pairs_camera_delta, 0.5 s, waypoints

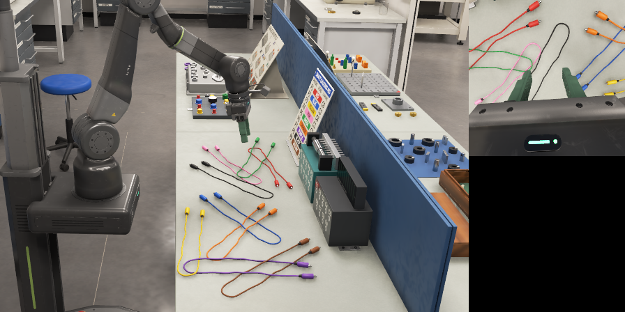R 36 -67 1943, 16 91 38, -14 40 -90, 50. Base. Camera 1786, 3 -91 -41

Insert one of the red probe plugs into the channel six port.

position x=+77 y=+71 z=+43 rotation rx=-1.5 ry=+46.5 rz=+20.5 grip=-22 | base forward=+1 left=-1 turn_left=+0.0
